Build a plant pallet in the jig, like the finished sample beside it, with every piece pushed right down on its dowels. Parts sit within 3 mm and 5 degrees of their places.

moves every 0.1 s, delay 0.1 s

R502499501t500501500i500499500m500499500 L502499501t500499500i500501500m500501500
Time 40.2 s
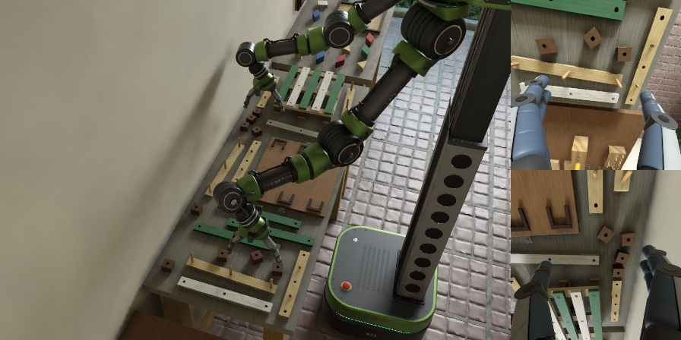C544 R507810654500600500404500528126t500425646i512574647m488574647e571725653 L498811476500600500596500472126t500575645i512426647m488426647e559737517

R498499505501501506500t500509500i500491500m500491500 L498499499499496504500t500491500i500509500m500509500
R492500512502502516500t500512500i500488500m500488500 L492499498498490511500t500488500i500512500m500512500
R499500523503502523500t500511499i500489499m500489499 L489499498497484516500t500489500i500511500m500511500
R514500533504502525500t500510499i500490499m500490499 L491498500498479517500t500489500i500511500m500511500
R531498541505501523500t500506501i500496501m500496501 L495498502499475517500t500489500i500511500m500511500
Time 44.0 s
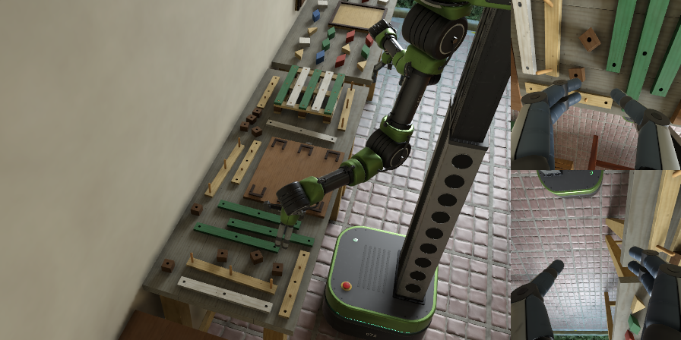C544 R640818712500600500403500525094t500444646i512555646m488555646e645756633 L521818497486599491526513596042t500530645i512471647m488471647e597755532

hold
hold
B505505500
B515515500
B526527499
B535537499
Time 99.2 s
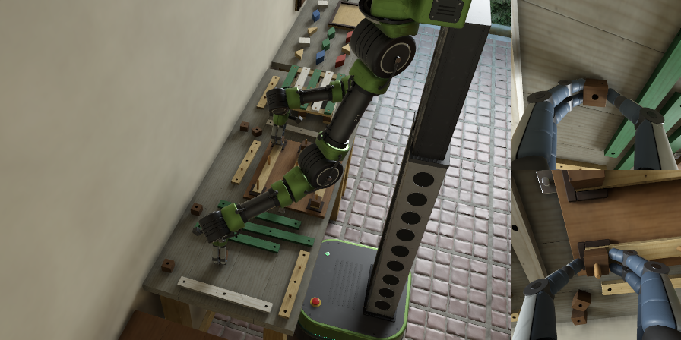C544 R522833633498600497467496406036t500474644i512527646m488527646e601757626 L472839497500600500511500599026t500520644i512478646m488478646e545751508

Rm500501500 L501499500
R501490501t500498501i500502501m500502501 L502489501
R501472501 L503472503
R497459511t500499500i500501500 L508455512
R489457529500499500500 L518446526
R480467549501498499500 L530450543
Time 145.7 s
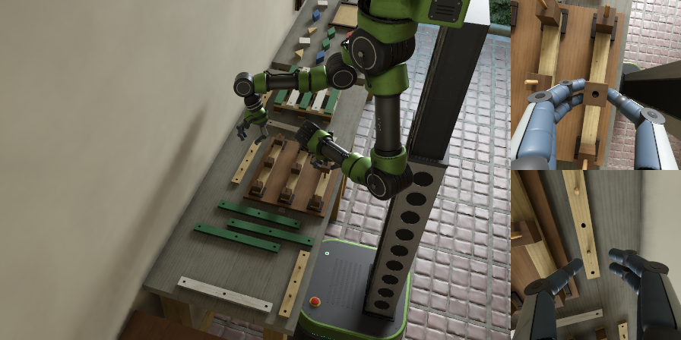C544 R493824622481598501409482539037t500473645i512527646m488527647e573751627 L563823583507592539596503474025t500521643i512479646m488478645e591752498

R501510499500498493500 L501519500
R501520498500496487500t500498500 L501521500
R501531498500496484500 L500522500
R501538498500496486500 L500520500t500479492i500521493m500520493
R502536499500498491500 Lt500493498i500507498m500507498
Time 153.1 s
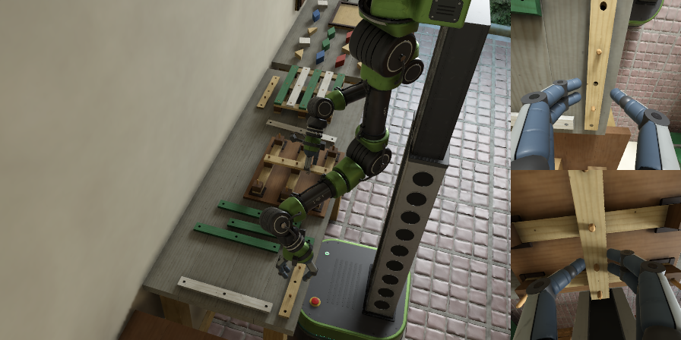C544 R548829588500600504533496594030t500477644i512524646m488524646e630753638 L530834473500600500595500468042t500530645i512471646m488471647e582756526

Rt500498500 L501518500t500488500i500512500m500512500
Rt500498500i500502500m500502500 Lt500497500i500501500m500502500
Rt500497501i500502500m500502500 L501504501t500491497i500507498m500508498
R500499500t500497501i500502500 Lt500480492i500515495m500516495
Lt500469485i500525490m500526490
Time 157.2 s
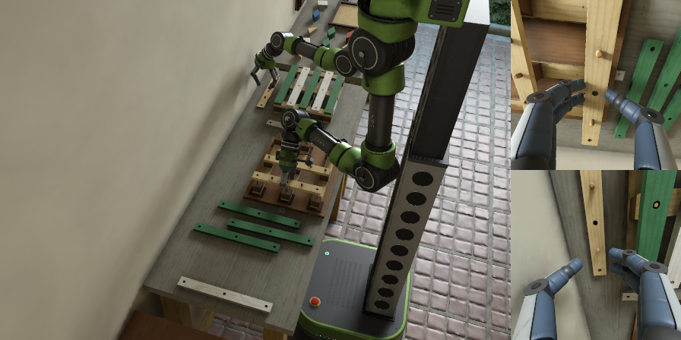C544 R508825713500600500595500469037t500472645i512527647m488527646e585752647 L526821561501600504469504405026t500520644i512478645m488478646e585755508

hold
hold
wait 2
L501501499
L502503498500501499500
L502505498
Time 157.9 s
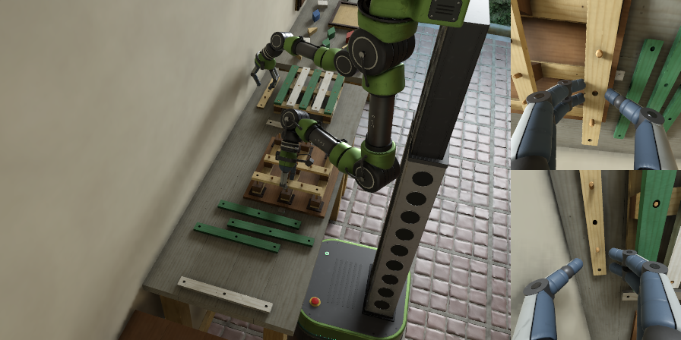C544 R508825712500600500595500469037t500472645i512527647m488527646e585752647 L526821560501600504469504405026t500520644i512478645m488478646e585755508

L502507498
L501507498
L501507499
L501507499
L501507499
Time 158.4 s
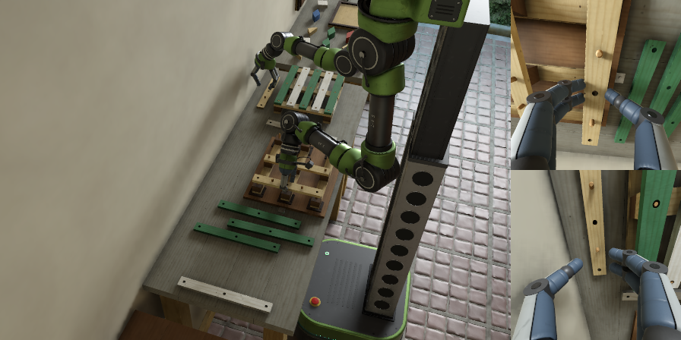C544 R508825712500600500595500469037t500472645i512527647m488527646e585752647 L526824560502600504469504405026t500520644i512478645m488478646e585755508

L501507499
L501507499
L501507499
L501507499
L501508499
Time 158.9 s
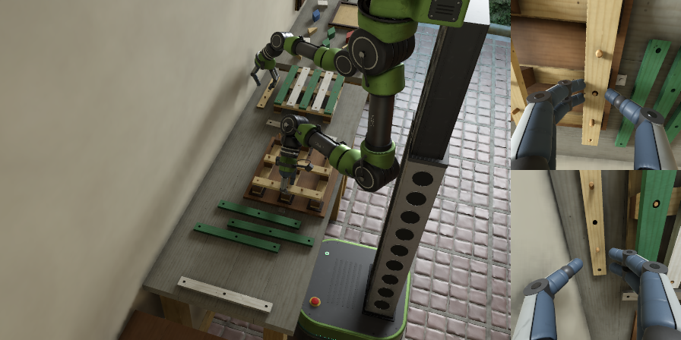C544 R508825712500600500595500469037t500472645i512527647m488527646e585752647 L526827560502600504469504405026t500520644i512478646m488478646e585755509

L500508500
L500507500
hold
L501502499
hold
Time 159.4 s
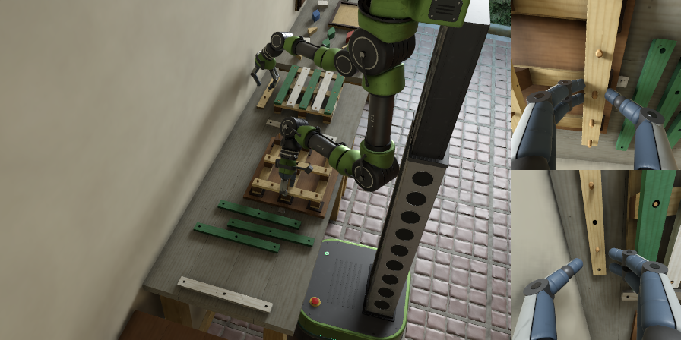C544 R508825712500600500595500469037t500472645i512527647m488527646e585752647 L526829560502600504469504405025t500520644i512478646m488478646e584756509

hold
R502512499 L501501499t500483494i500516495m500517495
R503524499 L501500499t500497499i500503499m500503499
R503536498 L501499499t500501500i500499500m500499500
R502538499 Lt500502500i500498500m500498500
R502534499 Lt500503500i500497500m500497500
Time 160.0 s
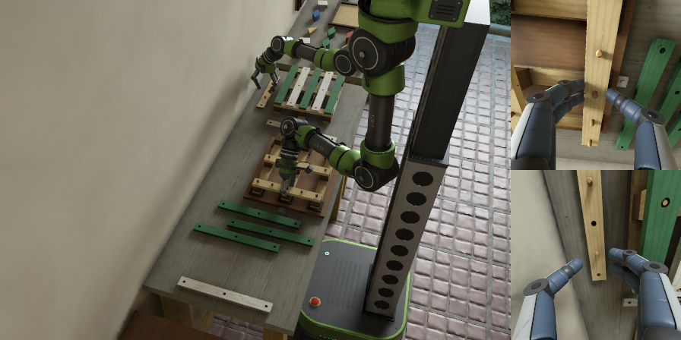C544 R508831712500600499595500469037t500472645i512527647m488527646e584752648 L526829560502600504469504405029t500522644i512477646m488477646e584756509

R501526499t500503500i500495499m500497500
R502516499t500510500i500494499m500490500
R501508499i500495500m500494501 Lt500502500i500498500m500498500
Rt500501500i500496500m500495500 Lt500503501
Rt500510496i500491497m500491497 Lt500503501
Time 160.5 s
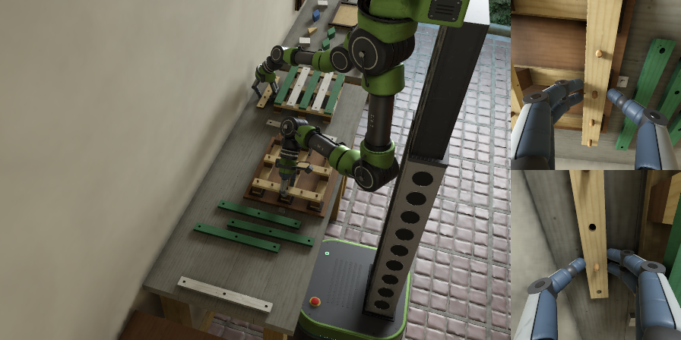C544 R508841712500600500595500469029t500477646i512523647m488523647e582750651 L526829560502600504469504405035t500525644i512474646m488474646e584755509

Rt500523489i500481493m500481493 Lt500503501m500499500
R501503499t500533482i500475489m500475489 Li500499501m500499501
Rt500531484
Ri500474489m500473489
R501493497500498500500i500473489 L498491499t500501500i500499500m500499500
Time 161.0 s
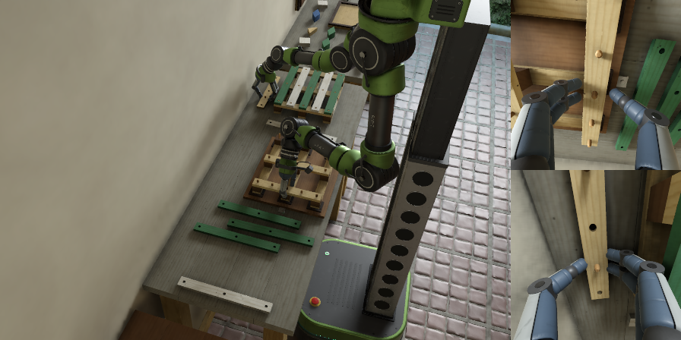C544 R508841712500600500595500468025t500480644i512522646m488522646e581750651 L526829560502600504469504405040t500529645i512472647m488472647e584756509

R500476493500493500500 L494476497
R499459483501487500500 L479467491499500501500
R500445469501480500500 L459469482499501501500
R504447451500475500500 L440480473498501501500
R507455437500472499500 L429492468498501501500
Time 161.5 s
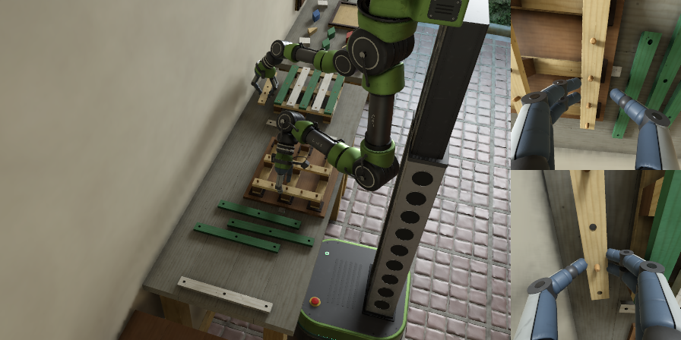C544 R508831708500600500598500480025t500480644i512522646m488522646e585753646 L520821558501600503468503405042t500530645i512471647m488471647e585756510

R511469427500471499500 L431505469497501501500
R515482423500471499500 L441516473497501502500
R521491421500471499500 L458520481
R526496422499470499500 L477514488
R532498423500470499500 L491507495
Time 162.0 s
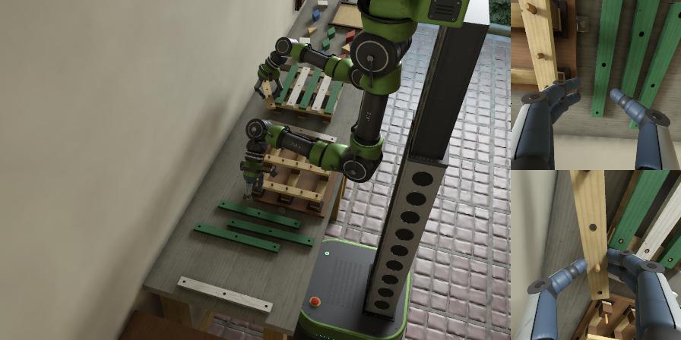C544 R512819681501600502598499519025t500480644i512522646m488522646e599756632 L495822547501600500467501406042t500530645i512471647m488471647e575757521

R536499425499469499500
R540500427500469499500
R543500430500469499500
R547500433500469499500
R552500436500469500500
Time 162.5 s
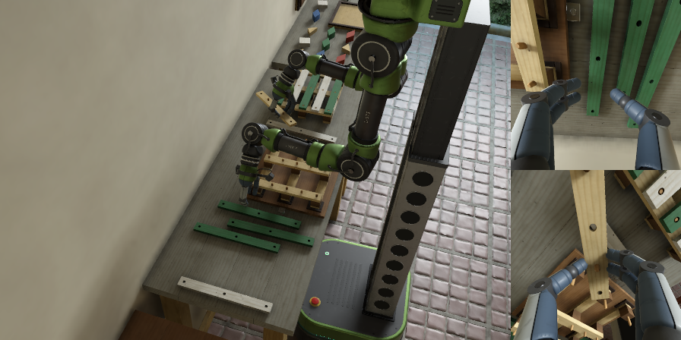C544 R526818651502600503582497558025t500480644i512522646m488522646e617756621 L493824546500600500467500406042t500530645i512471647m488471647e574757521

R557500440499468500500
R561501444500468500500
R561502451500469499500
R557504459500472499500
R544505471500478499500
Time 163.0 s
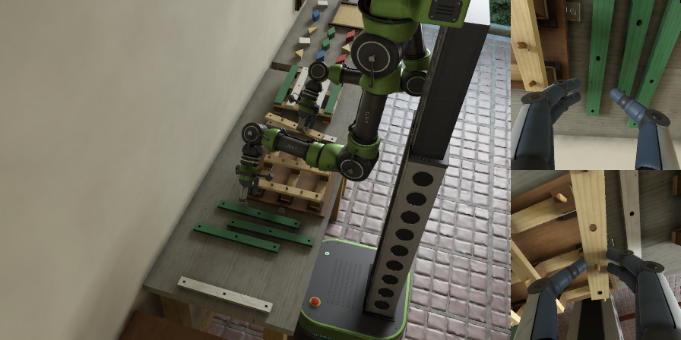C544 R549818627500600504549496587025t500480644i512522646m488522646e640750618 L493824546500600500467500406042t500530645i512471647m488471647e574757521

R527506484
Rt500529486
hold
R500501499499500500500
hold
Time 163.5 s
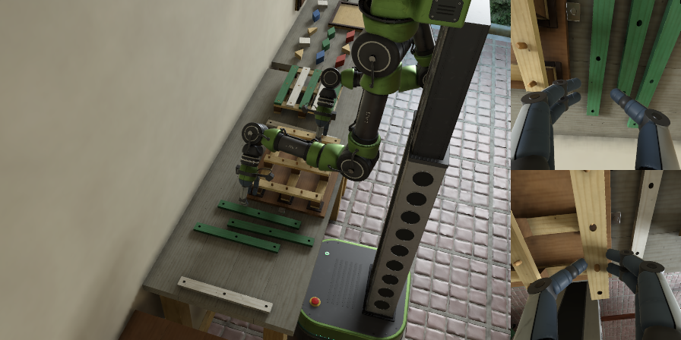C544 R560820620500600505531496595025t500480644i512522646m488522646e649746619 L493824546500600500467500406042t500530645i512471647m488471647e574757521

hold
hold
hold
R500501500
R498503499
R497505499
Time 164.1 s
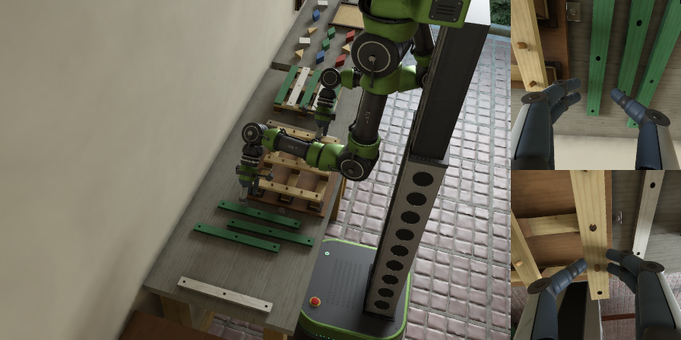C544 R560821620500600504531496595025t500480644i512522646m488522646e648746619 L493824546500600500467500406042t500530645i512471647m488471647e574757521

R498506499
R499507499
R500508499
R501508499
R501507500
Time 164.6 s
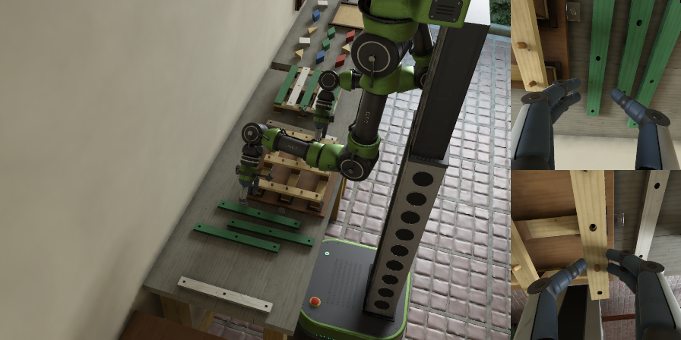C544 R559823620500600504531496595025t500480644i512522646m488522646e647747620 L493824546500600500467500406042t500530645i512471647m488471647e574757521

R501507500
R501507500
R501507500t500528487i500473488m500472488
R500507500
R500508499
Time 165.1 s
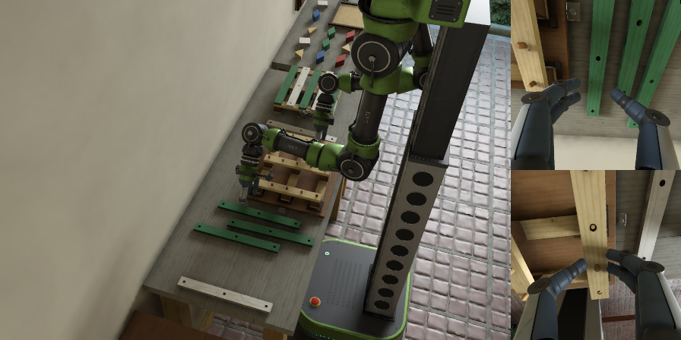C544 R559826620500600504531496595025t500480644i512522646m488522646e646747620 L493824546500600500467500406042t500530645i512471647m488471647e574757521

R500508499
R501507499
hold
hold
hold
R501502500500500499500 L500513499
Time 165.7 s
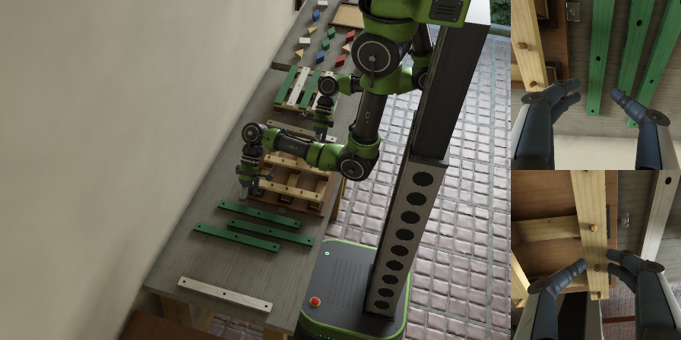C544 R559829620500600504531496595025t500479644i512522646m488522646e646747620 L493824546500600500467500406042t500530645i512471647m488471647e574757521

R501502500500500498500t500522491i500479492m500479492 L500526499500501500500
R501501500t500508498i500493498m500492498 L500538499
R501500500t500499500i500501500m500501500 L499540500
Rt500498500i500502500m500502500 L500535500
R501500500t500497500i500503500m500503500 L500528500t500497501i500504500m500505500
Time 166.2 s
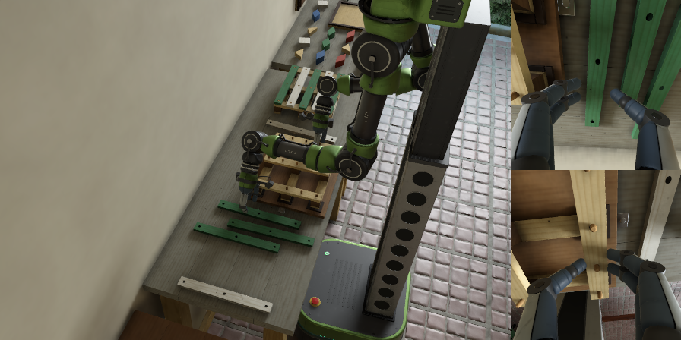C544 R559829620501600504531496595028t500478644i512523646m488523646e645748620 L493834545500600500466500406042t500530645i512471647m488471647e572757522

Rt500497500i500503500m500503500 L501517500t500489501i500512500m500512500
R501499499 L501509500t500491500i500508500m500508500
Rt500498500i500502500m500502500 Lt500490497i500508498m500508498
Rt500497501i500502500m500502500 Lt500477490i500516494m500516494
Rt500497501 Lt500467483i500525489m500525489
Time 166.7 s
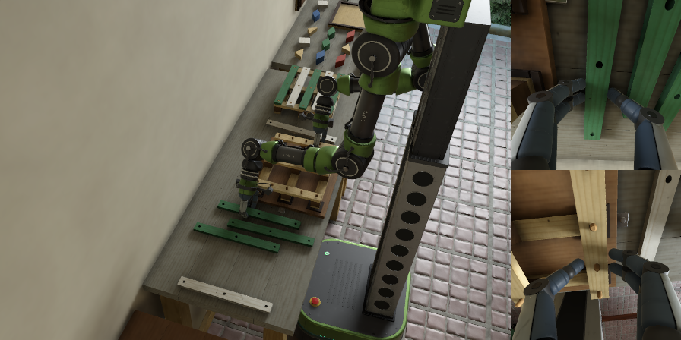C544 R559829620502600504531496595035t500474644i512527646m488527646e645748620 L492841546499600500466499406029t500524646i512478647m488478647e570757523

Li500525490
Li500526490m500526490
Rt500499500
R496491501500499500500t500498500i500501500m500501500 L502493499500504500500
R488476504500497500500 L503475500500510499500
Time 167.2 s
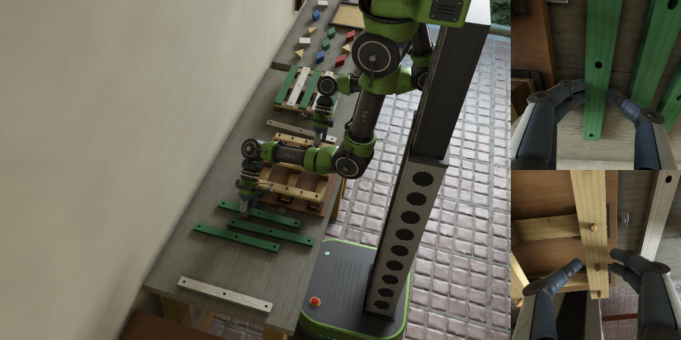C544 R559829620502600504531496595040t500471645i512528646m488528646e645748620 L492841546500600500466500406025t500521644i512479646m488479646e570757523

R470467510499495500500 L508456508500520499500
R449470518499492500500 L518442520500531499500
R431480525498489500500 L531444535500539500500
R420490529498488501500 L542456548500543499500
R416495531498487501500 L550471557500544499500
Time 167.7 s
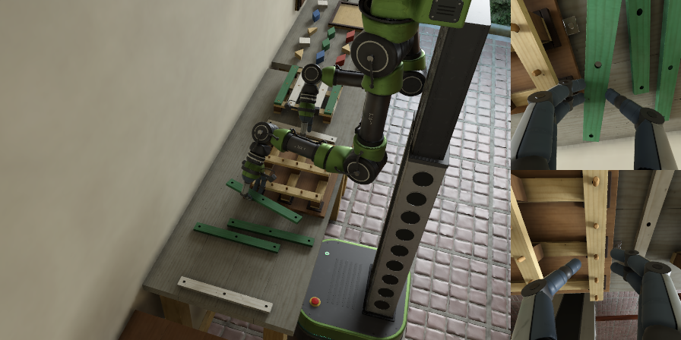C544 R542819625501600503522497598042t500470645i512529646m488529646e632753621 L498824553501600500436501423025t500521644i512478646m488479646e578757518

R415498531499487501500 L554485562501544498500
R419498529499488500500 L556494564501545498500
R426498526499489500500 L557498564501545498500
R444498520499492500500 L557499564501545498500
R467498512499495501500 L558500565501545498500
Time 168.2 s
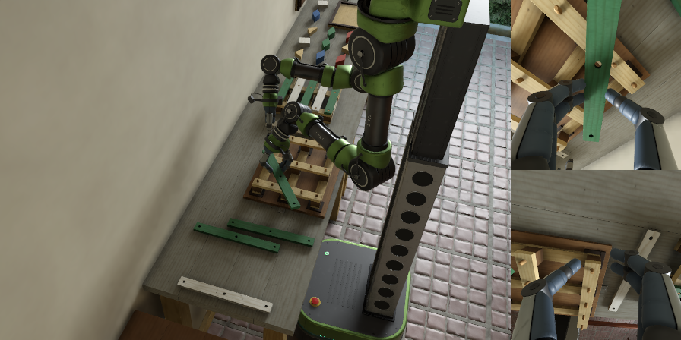C544 R509819637501600500505500600042t500470645i512529646m488529646e596756630 L519818578502600499403502475025t500521644i512478646m488479646e582756510

R487499505 L556502562501542498500
L551505556500539499500
L539506542500530499500t500471486i500527489m500527489
L524506526
L511505511501508499500
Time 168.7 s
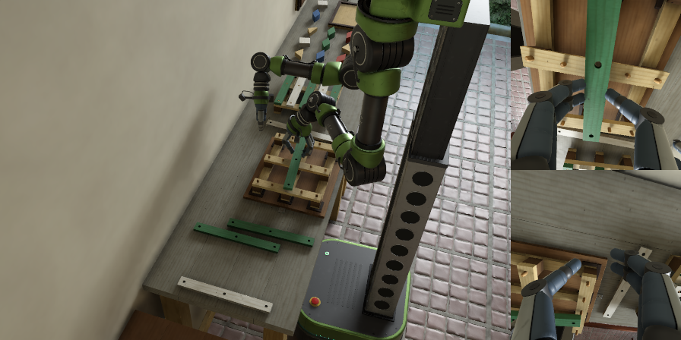C544 R504818639500600500502500600042t500470645i512529646m488529646e586755633 L539820600502600497404503527025t500521644i512478646m488479646e577756513

L504503503
L501501500
hold
hold
hold
hold
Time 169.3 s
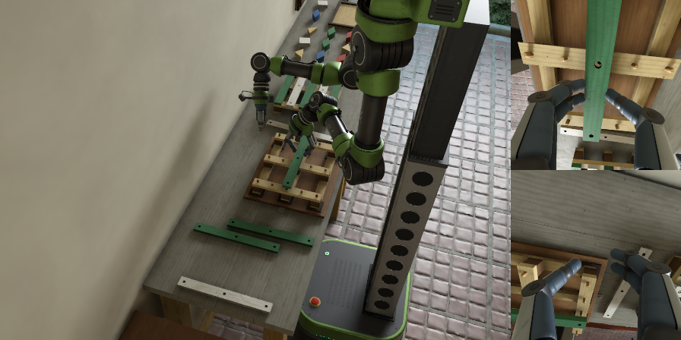C544 R503818639500600500502500600042t500470645i512529646m488529646e586755633 L540821602503600498405504531025t500521644i512478646m488479646e576757514

hold
R501499500
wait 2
R501499499 L501501500
L500503500501501499500
L500505500
L500506500
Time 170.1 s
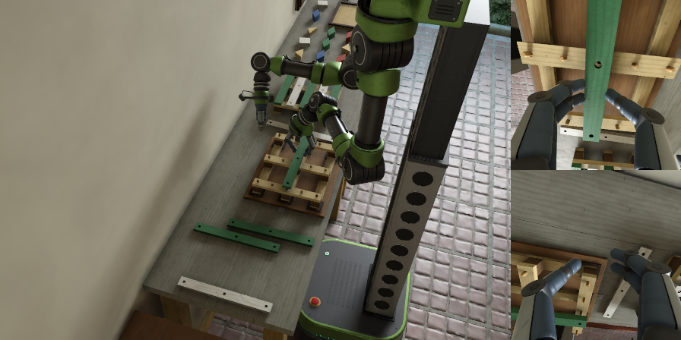C544 R504818639500600500502500600042t500470645i512529646m488529646e586755633 L540821602504600498405504532025t500521644i512478646m488479646e576757514

L501507499
L501507500
L501507500
L501507500
L501507499
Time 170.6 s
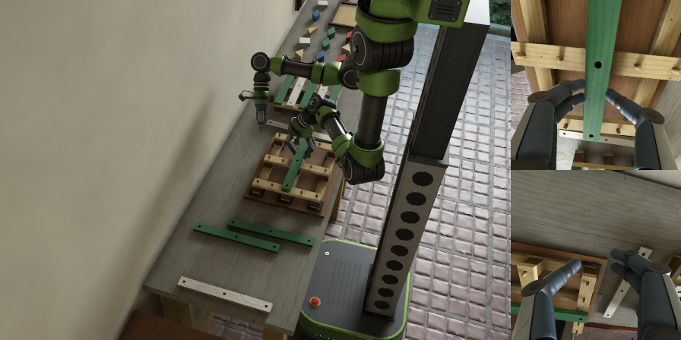C544 R503818639500600500502500600042t500470645i512529646m488529646e586755633 L540824602504600498405504532025t500521644i512478646m488479646e576757514

L501507499
L501505499
hold
Lt500472487i500527488m500527488
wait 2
R508499501500489500500 L500501500t500484494i500516495m500516495
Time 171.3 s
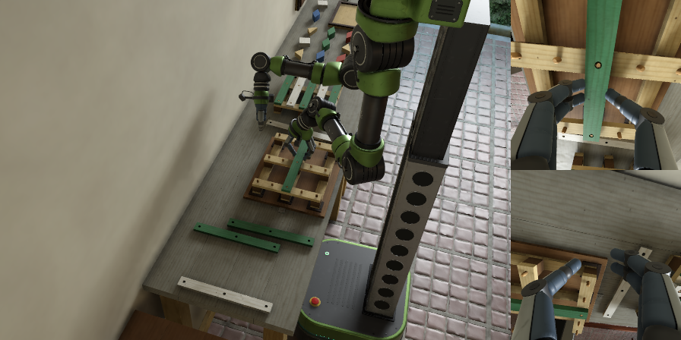C544 R503818639500600500502500600042t500470645i512529646m488529646e586755633 L540826602504600499405504532025t500521644i512479646m488479646e576757515

R514499503501478501500 L500500500t500498500i500502500m500502500
R516499507502467503500 L500499500t500501500i500499500m500499500
R512500510504462507500 Lt500502500i500498500m500498500
R503500513507460512500 Lt500502500i500498500m500498500
R496500514510460516500 L500497497500499500500t500499500i500501500m500501500
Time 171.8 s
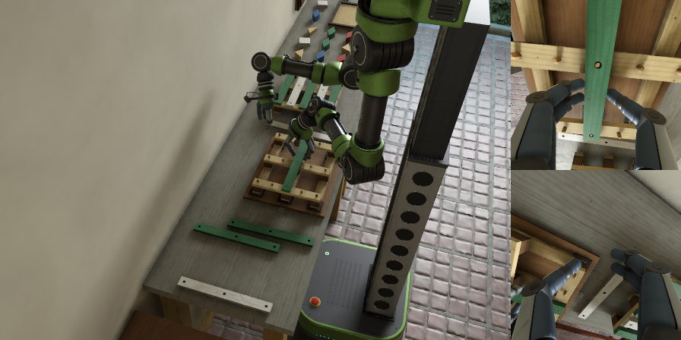C544 R507818641495600502468497595042t500470645i512529646m488529646e587755632 L540826602504600498405504532031t500524644i512476646m488476646e576757515

R493499514512460516500 L499486489500494501500t500503500i500497500m500497500
R495499514514460515500 L497476475500486501500
R500499513515459512500 L493476453500474501500m500496500
R504499512515458509500 L490483433500464501500t500502501i500498500
R510499510515457505500 L488491419500458501500t500502501i500498500m500498500
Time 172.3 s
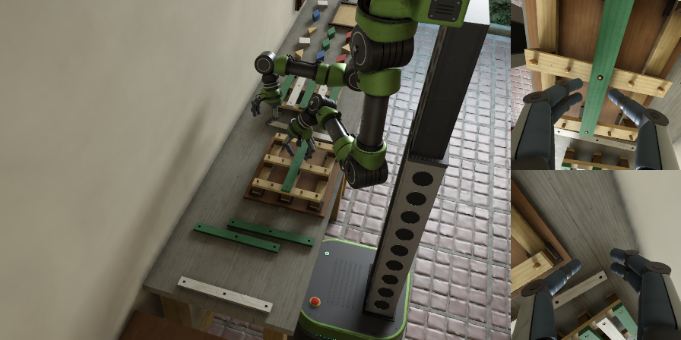C544 R505818648471595509426472561042t500470645i512529646m488529646e591756631 L538820593504600499401504515037t500527644i512473646m488473647e578756510

R515499508515457502500 L487496413500455501500t500502501
R521499507514457499500 L486498412499454501500t500502500
R527500506513457495500 L486500412499453501500
R534500505512457492500 L487500412498453501500t500501500
R541501503511457489500 L487501412498454502500
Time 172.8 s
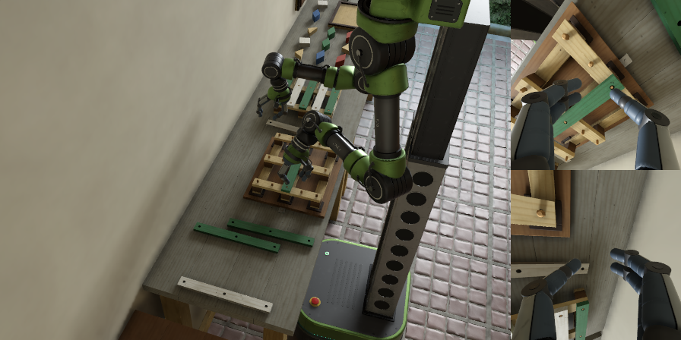C544 R512818651465593507406465502042t500470645i512529646m488529646e598756629 L532818559503600502411503454041t500530645i512471646m488471647e590752494

R549501501509458485500 L487502412498454502500
R556501499508459483500 L487506414498454501500
R566502497505461479500 L489513424498457501500
R572504495503462478500 L491520437498463501500
R569506497502461480500 L494519460498475501500
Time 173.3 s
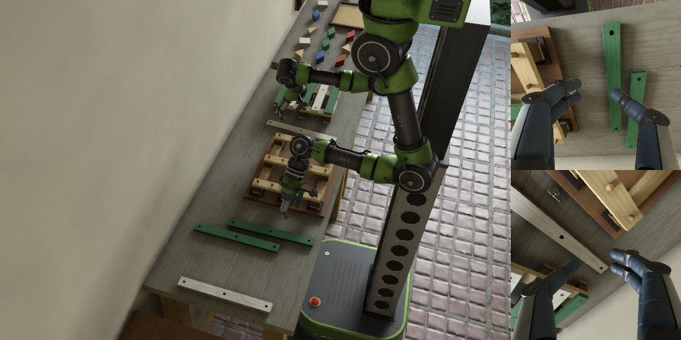C544 R534819651484599502417487446042t500470645i512529646m488529646e611757626 L527821525501600502455502411042t500530645i512471646m488471647e610748501

R559509499501460485500 L497513479
R542512501501461491500 L499507492
R527514501500465495500
R515511501500476498500 L500501499
hold
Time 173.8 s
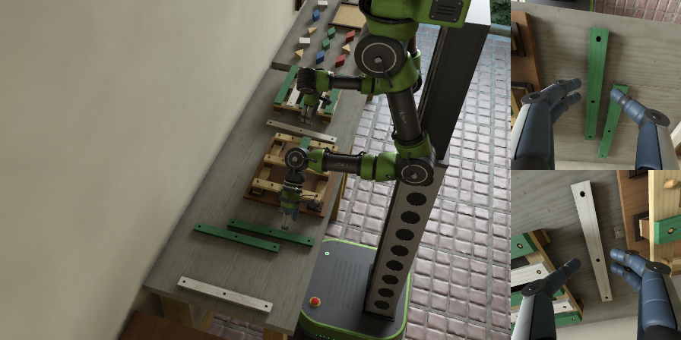C544 R554823651500600500455500411042t500470645i512529646m488529646e629754624 L526825517500600500470500405042t500530645i512471646m488471647e611749510

hold
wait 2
L500500500
hold
L500502500
L501512501
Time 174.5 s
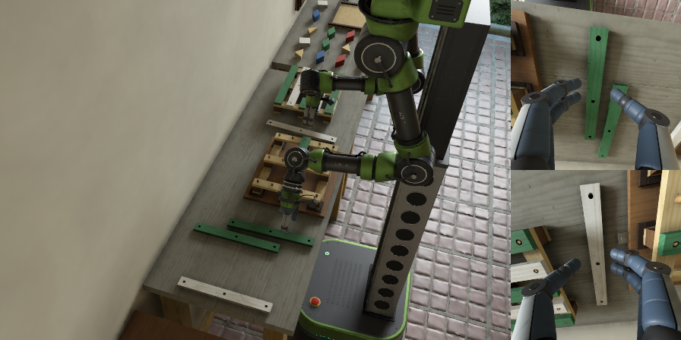C544 R554824651500600500461500408042t500470645i512529646m488529646e631753623 L526825518500600500470500405042t500530645i512471646m488471647e611749509

L501524501
L501535501
L501538501
L501534500
L501527500t500496500i500504500m500504500
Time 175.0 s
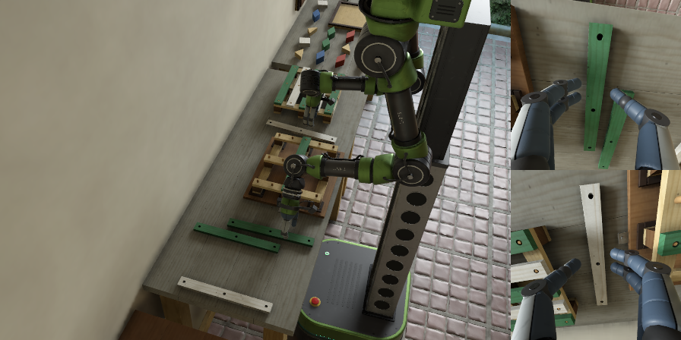C544 R554824651500600500461500408042t500470645i512529646m488529646e631753623 L526834518500600500470500405042t500530645i512471646m488471647e609750510

L500517500t500488500i500512500m500512500
L501509500t500497500i500502500m500502500
Lt500487496i500511497m500511497
Lt500475489i500519493m500519493
Lt500468484i500526490m500526490
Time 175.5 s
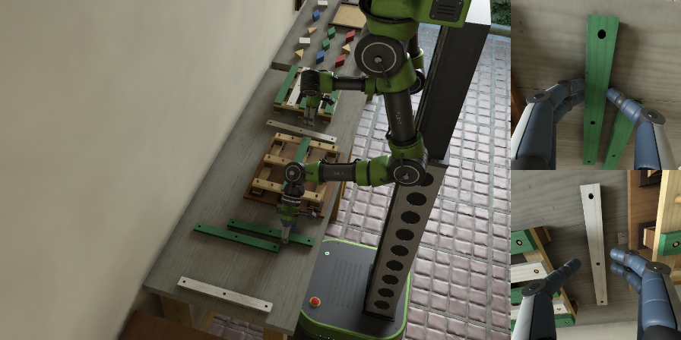C544 R555824651500600500461500408042t500470645i512529646m488529646e631753623 L526841518500600500470500405029t500524645i512477646m488477646e607751511

hold
hold
L499485498500507500500i500526490
L497467498500515500500t500472486
L497447504500527500500
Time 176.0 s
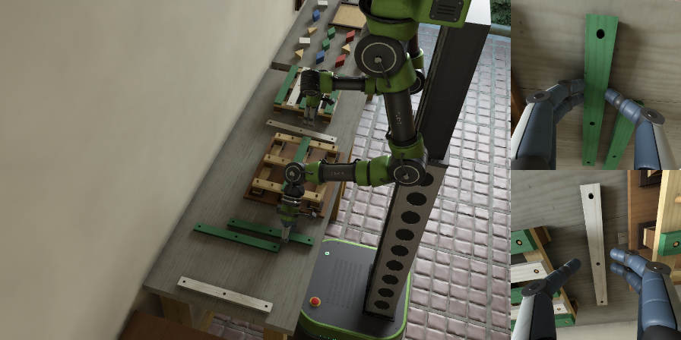C544 R555824651500600500461500408042t500470645i512529646m488529646e631753623 L526841518500600501469501405026t500520643i512478646m488478646e607751511

L501438514500536500500
L510442528501542500500
L519452541501545500500
L528467553501546500500
L534480560501546500500
